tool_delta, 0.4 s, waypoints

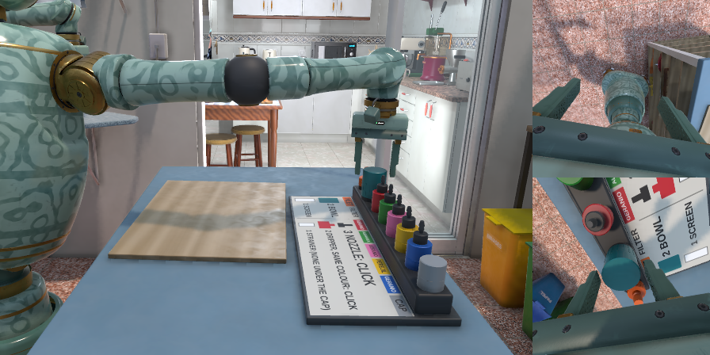R 238 272 947, 0 100 2, -98 0 20, 62. L -574 153 1377, 0 100 0, 95 0 -32, 110. Base. Camera 384, 0 30 96, 100 -1 0

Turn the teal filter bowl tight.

R502516455500500500500 B500500500
